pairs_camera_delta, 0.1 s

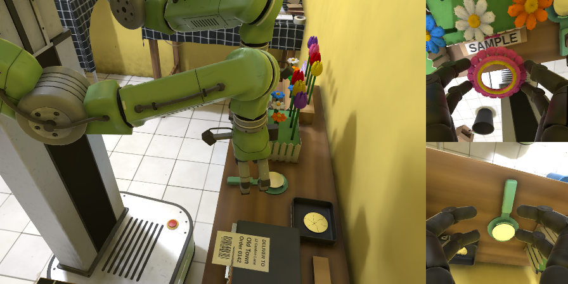R 79 71 671, 8 71 70, -8 -69 72, 48, tips 18 -32 131, 18 32 130, -18 32 131, -18 -32 130. L 84 -77 763, -1 74 67, -38 62 -69, 71, tips 18 43 147, 18 -43 146, -18 -45 147, -18 45 147. Base. Camera 1313, 0 -74 -67

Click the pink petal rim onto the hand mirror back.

R: position x=-43 y=+2 z=-25 rotation rx=+1.5 ry=-1.1 rz=-8.4 grip=-1 index index_x=+0 index_y=+0 index_z=+0 middle middle_x=+0 middle_y=-1 middle_z=+0 ring ring_x=+0 ring_y=+0 ring_z=+0 | L: position x=-5 y=+17 z=-26 rotation rx=+0.0 ry=+1.1 rz=+1.0 grip=-15 thumb thumb_x=-1 thumb_y=-31 thumb_z=-6 index index_x=+3 index_y=+45 index_z=-13 middle middle_x=+3 middle_y=+47 middle_z=-14 ring ring_x=+3 ring_y=-46 ring_z=-14 | base forward=+0 left=+0 turn_left=+0.0
